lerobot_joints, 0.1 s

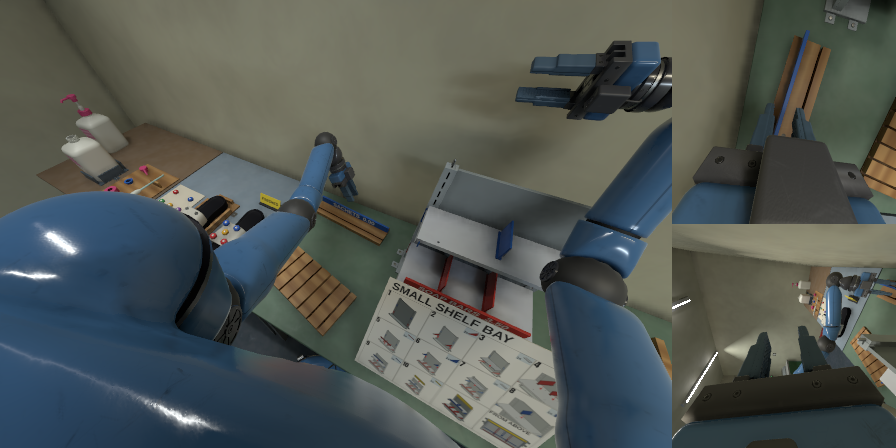R joints 6 67 77 93 -100 -143, 633 -54 596, -4 99 -10, 28 -9 -95, 40. L joints 16 52 47 30 -106 -97, 684 282 122, 0 -50 -87, -100 -4 2, 28. Torso joints 627. Base. Camera 96 36 746, 54 29 -79, 48 -88 0
{"right_j1.pos": 6.1, "right_j2.pos": 67.3, "right_j3.pos": 76.6, "right_j4.pos": 93.4, "right_j5.pos": -99.8, "right_j6.pos": -142.5, "right_grip.pos": 42, "left_j1.pos": 16.4, "left_j2.pos": 52.5, "left_j3.pos": 47.1, "left_j4.pos": 30.1, "left_j5.pos": -106.4, "left_j6.pos": -96.9, "left_grip.pos": 30, "t1.pos": 626.7, "forward.pos": 0.0, "left.pos": 0.0, "turn_left.pos": 0.0}

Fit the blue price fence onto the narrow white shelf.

{"right_j1.pos": 6.1, "right_j2.pos": 67.3, "right_j3.pos": 76.7, "right_j4.pos": 93.3, "right_j5.pos": -99.7, "right_j6.pos": -142.5, "right_grip.pos": 42, "left_j1.pos": 14.0, "left_j2.pos": 51.3, "left_j3.pos": 49.9, "left_j4.pos": 30.9, "left_j5.pos": -108.6, "left_j6.pos": -99.1, "left_grip.pos": 30, "t1.pos": 626.7, "forward.pos": 0.0, "left.pos": 0.0, "turn_left.pos": 0.0}
